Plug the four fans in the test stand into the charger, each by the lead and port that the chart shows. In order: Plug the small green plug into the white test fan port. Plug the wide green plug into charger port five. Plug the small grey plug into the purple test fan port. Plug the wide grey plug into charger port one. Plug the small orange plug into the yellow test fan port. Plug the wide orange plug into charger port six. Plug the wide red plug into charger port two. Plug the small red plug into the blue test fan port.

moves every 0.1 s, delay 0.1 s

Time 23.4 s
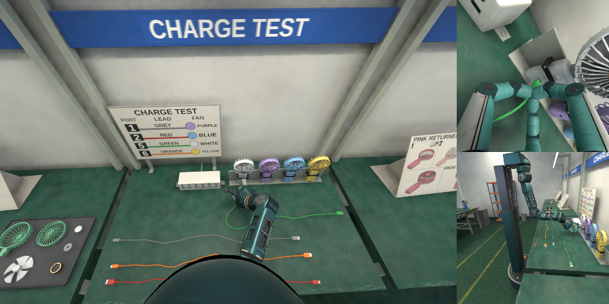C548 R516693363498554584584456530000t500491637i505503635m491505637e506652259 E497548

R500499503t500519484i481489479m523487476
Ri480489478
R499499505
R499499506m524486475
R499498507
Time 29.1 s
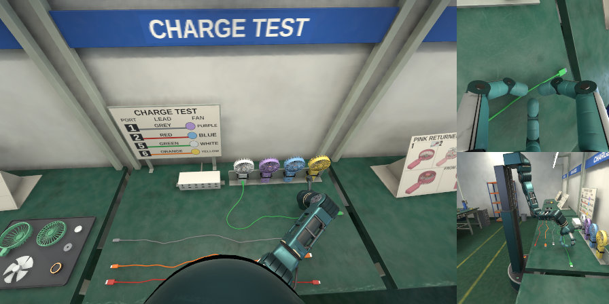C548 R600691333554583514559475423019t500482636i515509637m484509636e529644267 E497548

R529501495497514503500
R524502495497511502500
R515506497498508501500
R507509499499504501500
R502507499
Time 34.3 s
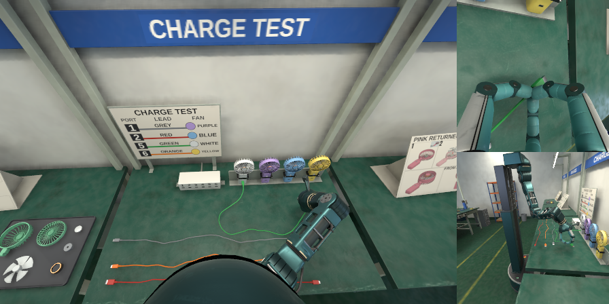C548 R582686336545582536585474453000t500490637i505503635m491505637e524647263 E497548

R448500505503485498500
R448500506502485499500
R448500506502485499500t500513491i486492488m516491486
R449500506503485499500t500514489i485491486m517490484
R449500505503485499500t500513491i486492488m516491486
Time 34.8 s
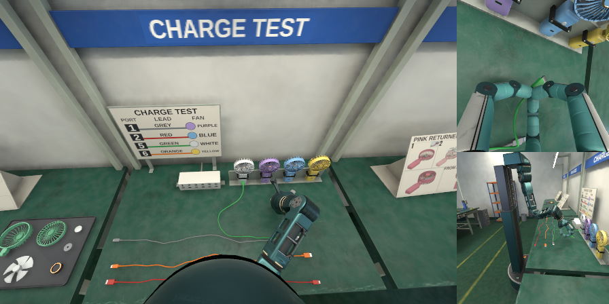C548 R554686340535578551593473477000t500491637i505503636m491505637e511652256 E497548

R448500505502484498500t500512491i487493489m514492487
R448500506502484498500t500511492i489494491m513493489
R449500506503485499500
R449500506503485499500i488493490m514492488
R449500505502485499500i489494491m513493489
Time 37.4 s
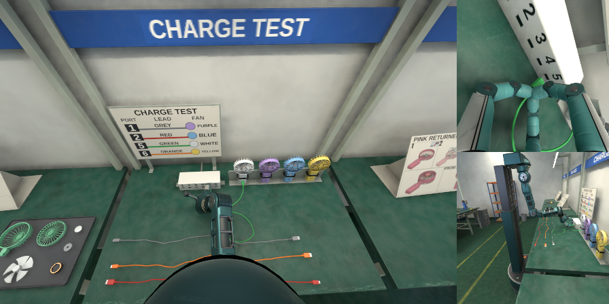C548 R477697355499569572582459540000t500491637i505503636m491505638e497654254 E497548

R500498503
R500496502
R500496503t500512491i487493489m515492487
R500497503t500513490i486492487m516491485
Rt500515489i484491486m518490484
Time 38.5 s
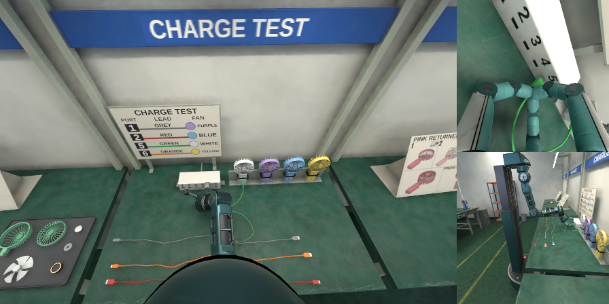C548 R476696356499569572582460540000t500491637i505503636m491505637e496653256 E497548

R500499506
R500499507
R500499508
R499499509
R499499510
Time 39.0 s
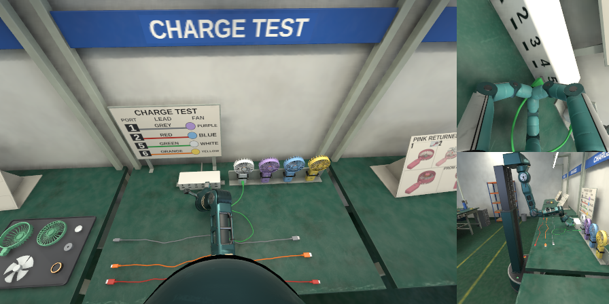C548 R476696357499570572582460541000t500491637i505503636m491505637e496653257 E497548

R500498511
R500498512
R500499512
hold
R499498511
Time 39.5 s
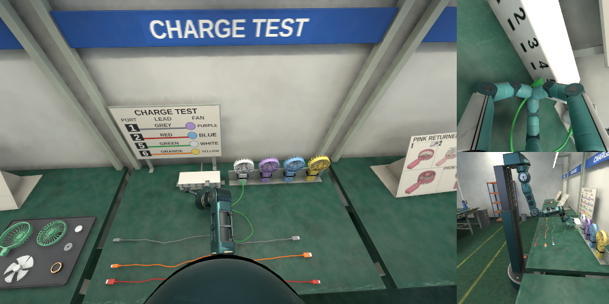C548 R476696358499570572582460541000t500491637i505503636m491505637e496653259 E497548

R499498510
R499498508
R500499505501500500500
R500499502
R500499500
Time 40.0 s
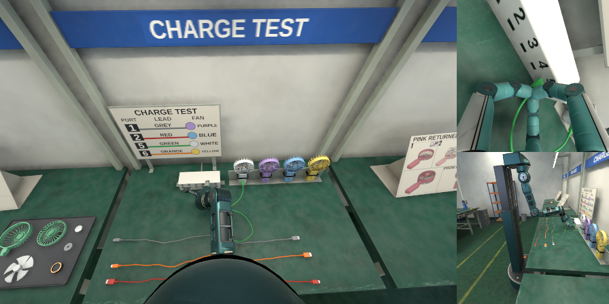C548 R476696358499570572582460541000t500491637i505503636m491505637e496653258 E497548

R500500499
R500500498
Rt500517487i482490482m520488480
Rt500516488i483490484m519489482
Rt500515488i484491484
Rt500517486i482490482m520488480
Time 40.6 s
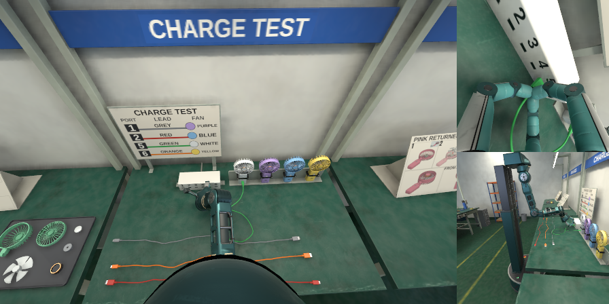C548 R476696357499569572582459540000t500491638i505503636m491505638e496653256 E497548

Ri481489481m521488479
R500500499t500512490i487493487m515491485
Rt500502496i499499496m504497494
Rt500494499i508505500m496502498
R500499497t500493500i509505501m495503499
R500497496t500493500m494503500
R500496496t500498500m497502501
R500494494
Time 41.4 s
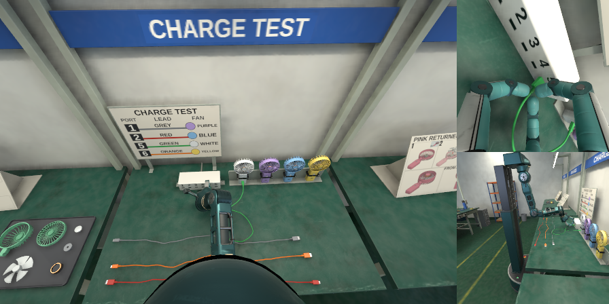C548 R476695356499569572582459540015t500483636i513508637m486508636e496653256 E497548

R501493491
R501491488
R500490484t500498500i502501500m499501500
R498490480500499500500
R494490478500496500500
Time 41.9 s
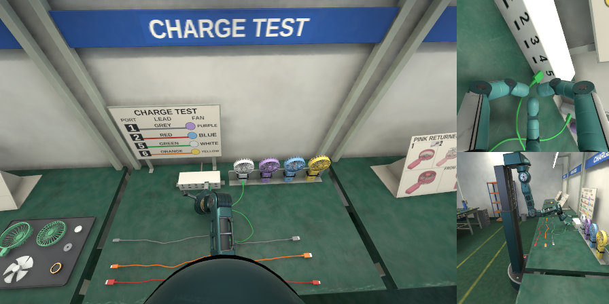C548 R476691349499569572582460541017t500483636i514508637m485508637e497654249 E497548

R484494480500490500500
R475498482500485500500
R470501483500483501500
R469501483499482501500
R469501484499481501500
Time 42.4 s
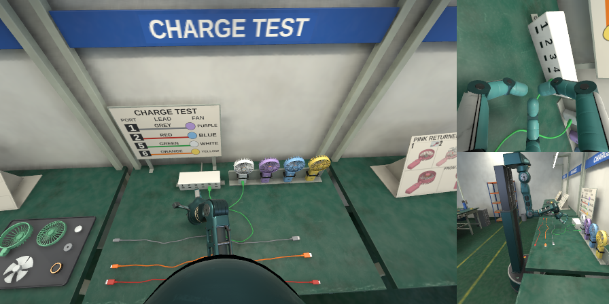C548 R463689338479569569569460561019t500482636i515509637m485509637e497655245 E497548

R468501484500481501500
R469501484500481501500
R469501484499482501500
R469501484499482501500
R468501484499481501500
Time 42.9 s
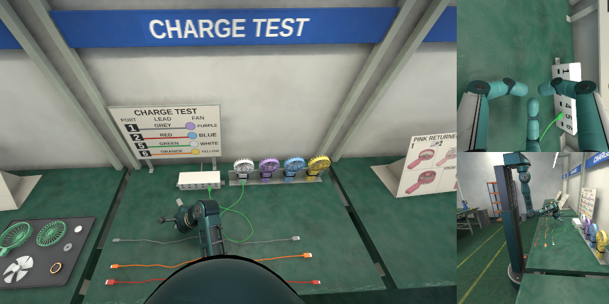C548 R447690330458569559547461579019t500482636i515509637m485509637e495655247 E497548

R468501484499481501500
R469501484499482501500
R469500484500482501500
R468500484500481501500
R468501484499481501500
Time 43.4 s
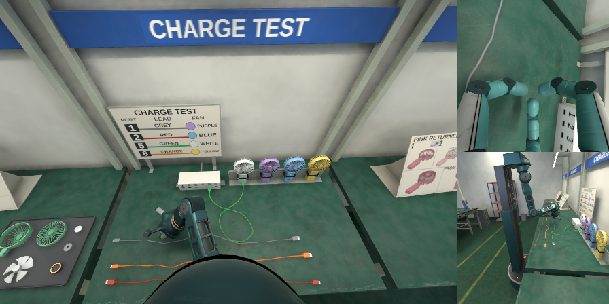C548 R429690320440569541518462591019t500482636i515509637m485509637e491653254 E497548

R468501484499481501500
R469501484499481501500
R468501484500482501500
R468501484500482501500
R470500485499483501500
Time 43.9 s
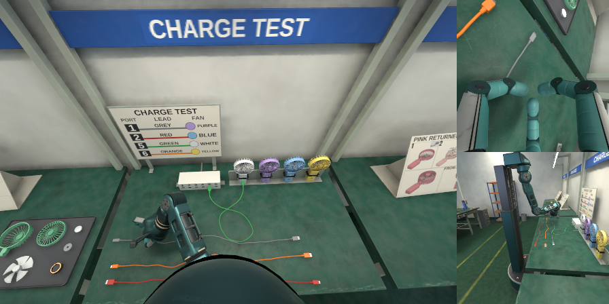C548 R411691311429568517487463592019t500482636i515509637m485509637e483651262 E497548

R474500487499485501500
R478502490500487500500
R486506494500491500500
R493509496
R498507498500499500500
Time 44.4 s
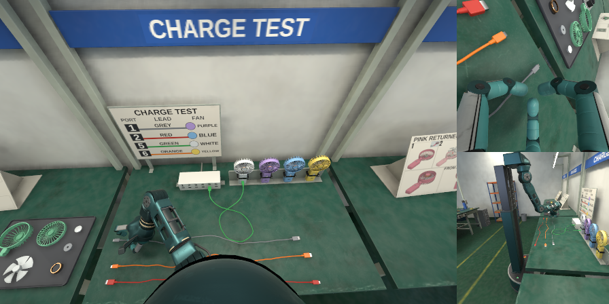C548 R400693305426567500466463587019t500482636i515509637m485509637e476647268 E497548

R499503499500499500500
R500500501
hold
hold
R500500500
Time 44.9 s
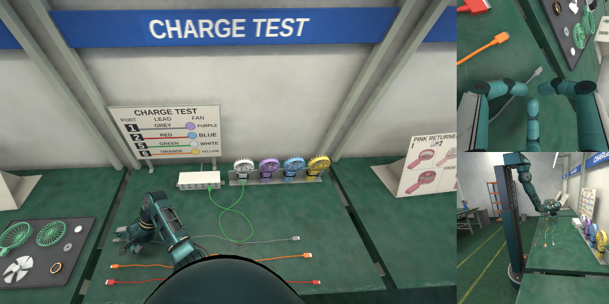C548 R399694305426567499465463586019t500482636i515509637m485509637e476647268 E497548

R494501500500500497500
R484504499500500492500
R478506499500500489500
R477508500500501487500
R479508500501501487500
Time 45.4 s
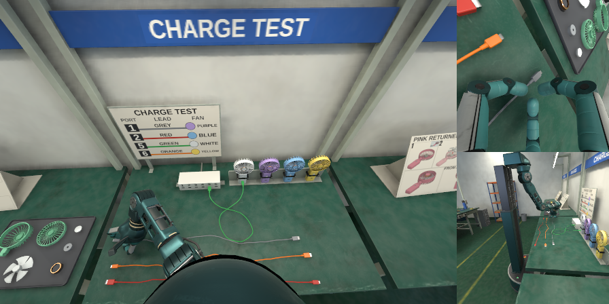C548 R391697305439579500460470587019t500482636i515509637m485509637e467642272 E497548

R483508499501500487500
R489508499500500490500
R496508500
R500507500
R501505500
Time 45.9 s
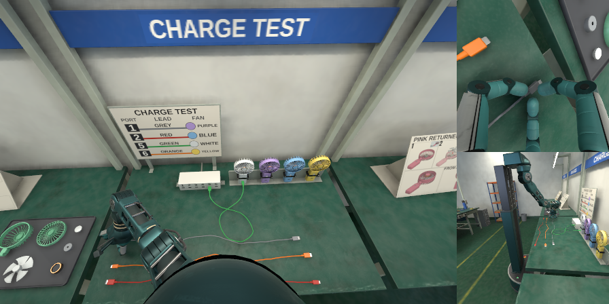C548 R387701305448585500457474587019t500482636i515509637m485509637e457635276 E497548

R501504500t500505500i495497500m504497500
R502503500
R502503499t500505500m504498500
Rt500504500i495497499m504498500
Rt500504500i495497499m504498500
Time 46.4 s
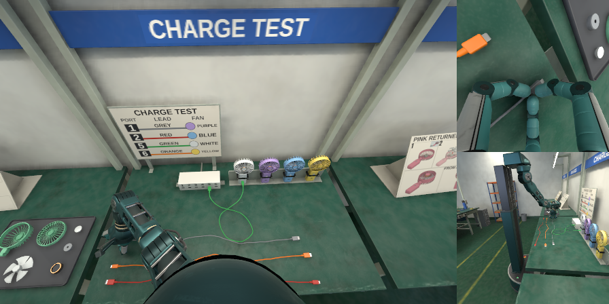C548 R387702305448585500457473586008t500488636i510506637m489506636e457635276 E497548

Rt500504500m504498500
Rt500499500i498499500m499500500
Rt500504496i496498496m506497495
Rt500508493i491495492m511493490
Rt500512491i487493489m515491487
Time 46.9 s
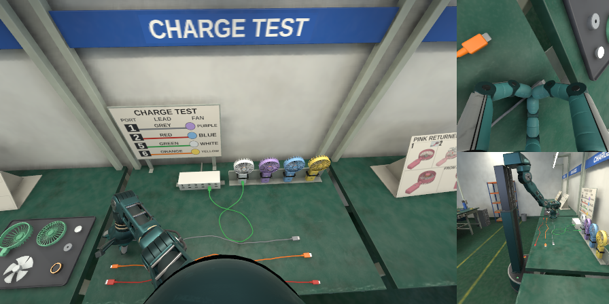C548 R387702305448585500457473586002t500490636i505503634m491505636e457635276 E497548

R501501499i488493490
R501499499
R502495500500503501500
R506488501500510503500t500510493i490494492m513492489
R511483502500515504500t500508495i492495494m511494492
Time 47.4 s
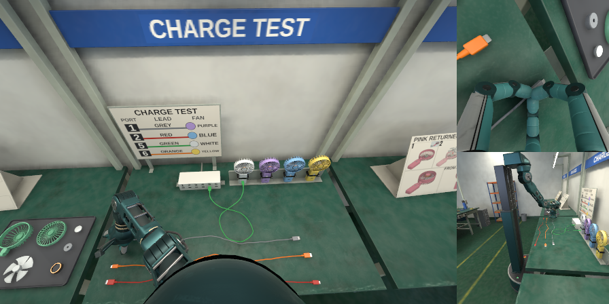C548 R389699305446584505466473590001t500490636i505503634m491505636e461638274 E497548

R516482502501518505500t500509494i491495493m512493491
R514486501501514504500t500510493i490494492m513492489
R507493500500507503500t500511492i488493490m515491488
Ri489494491m514492488
Rt500509494i491495493m511493491
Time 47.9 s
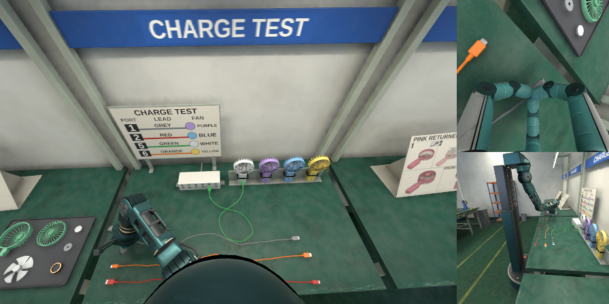C548 R393694306444581515483471594001t500490637i505503635m491505637e469645267 E497548

hold
hold
R503488501500501500500m512493490
R508477503501502501500
R524481507502505503500t500510493i490494492
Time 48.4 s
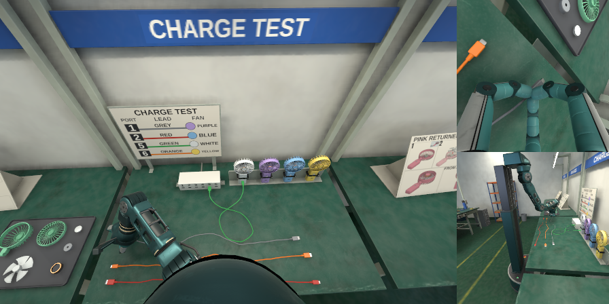C548 R395689307443581516484470594001t500490637i505503635m491505637e471646267 E497548

R540491511504509505500t500511492i489493490m514492488
R549497514505512507500t500512491i487493489m516491486
R551499515505512507500t500514490i486492487m517490485
R552500515505512507500
R551501515506512506500
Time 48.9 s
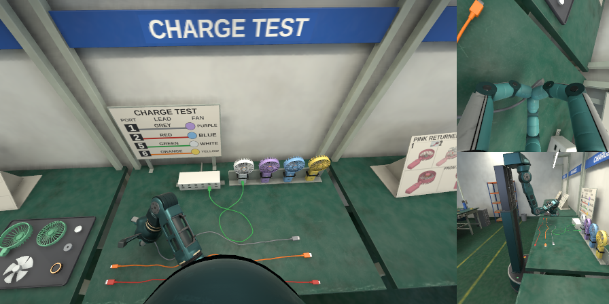C548 R422686315439571536509461592001t500490637i505503635m491505637e488653255 E497548

R550501515506512506500i485492487
R551501514506512505500
R551501515505513505500
R550501515505513504500
R550500515505512503500
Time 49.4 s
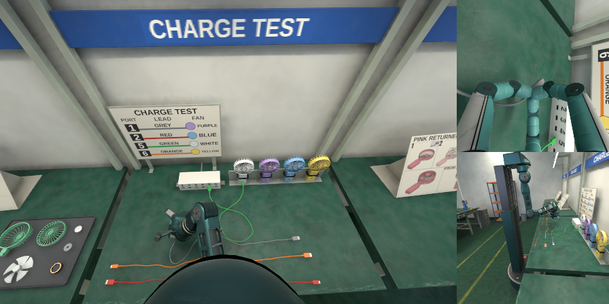C548 R450686324443561556533455583000t500490637i505503635m491505637e497655242 E497548

R550500515505512503500
R551501516504513503500
R550501516504513502500
R550501516503513501500
R550500516503513501500
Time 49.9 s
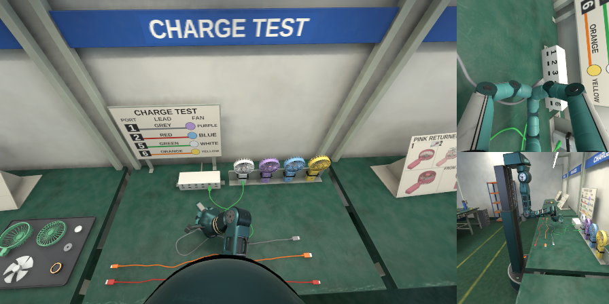C548 R475686331454554570551451571000t500490637i505503635m491505637e498655239 E497548

R550500516502513501500
R550500516501513501500
R551500516501513501500
R550500516501513500500
R551500516500513500500
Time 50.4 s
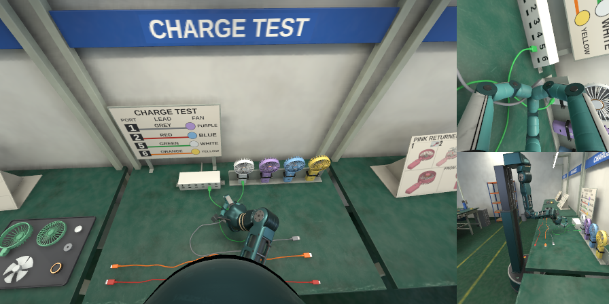C548 R503686340470551581567451555000t500490637i505503635m491505637e501655245 E497548

R550500516499513501500
R550500516499513501500
R550500516499513501500
R550499516499513501500t500513490i487492488m516491486
R548499516498512501500t500512491i488493490m515492487
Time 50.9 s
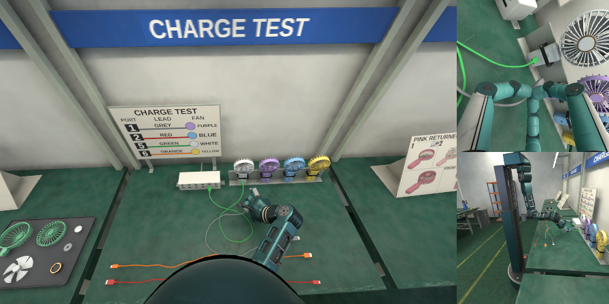C548 R534686349490552585580454537000t500490637i505503635m491505637e510652255 E497548

R542501516498511501500t500511492i489494491m513492489
R533503516499509501500
R519507516499505500500t500512491i488493489m515491487
R507510516t500513490i486492488m516491485
R500507510t500512491i488493490m515491487
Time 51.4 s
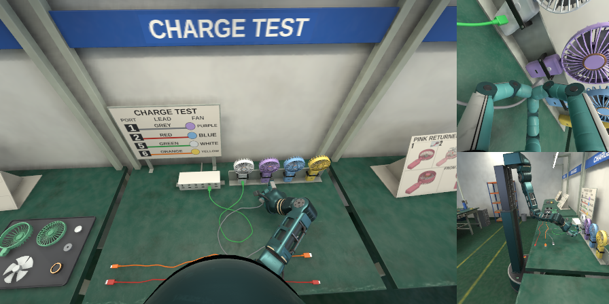C548 R546689358498553585584455530000t500490637i505503635m491505637e519649264 E497548

R499502503t500513490i486492488m516491485
Rt500512491i487493489m515491487
Rt500511492i489494491m513492489
R500501500
R500505500e500505500
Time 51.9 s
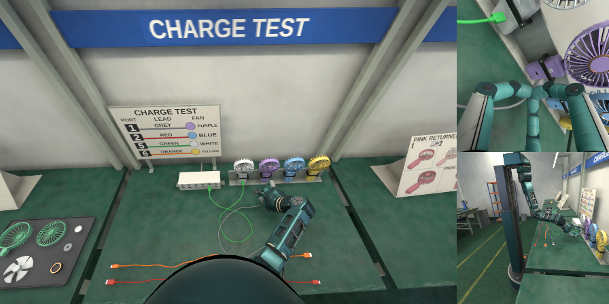C548 R546689358499553585584455530000t500490637i505503635m491505637e519648264 E497548

R500512500e500513500
R500516500e499518500
R500514500e500516500
R500507500
R500502500
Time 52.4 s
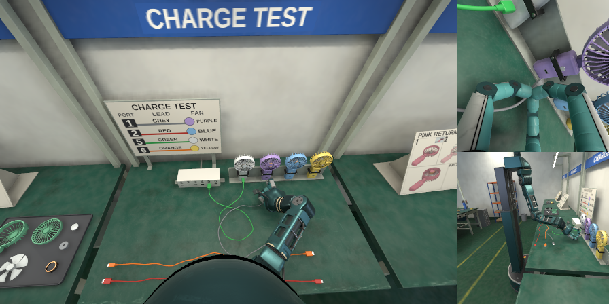C548 R546689358499553585584455530000t500490637i505503635m491505637e519648264 E497548

hold
hold
R499501505500501500500
R499502510
R499502513
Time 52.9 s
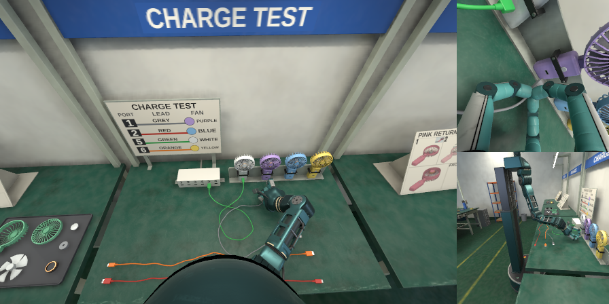C548 R546690361499553585585455529000t500490637i505503635m491505637e519648265 E497548

R499501512500500499500
R499501509
R500500506
R500498503
R500496501
